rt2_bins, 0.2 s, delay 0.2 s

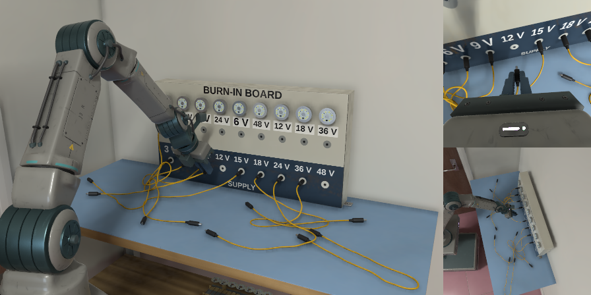R 676 184 90, 63 5 -77, 9 -100 1, 11. Base. Camera -253 -696 545, 72 63 -29, 66 -75 -2

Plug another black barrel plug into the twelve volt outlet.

0 135 129 127 128 127 131 255 128 128 128
